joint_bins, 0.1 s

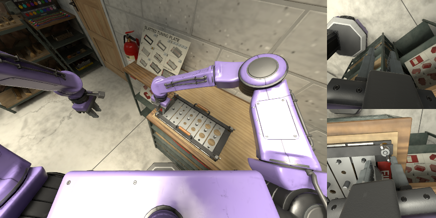R joints 110 8 56 91 -49 -71 -56, 468 14 60, 0 0 -100, 54 84 0, 36. L joints 159 13 -14 122 -1 -41 90, 410 353 130, -1 0 -100, 100 -4 -1, 28. Torso joints 787. Base. Head 0 58. Camera 120 0 629, 53 0 -85, 0 -100 0

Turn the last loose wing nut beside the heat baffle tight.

127 125 130 127 128 127 131 98 128 128 128 128 128 128 128 77 128 128 128 128 128 128
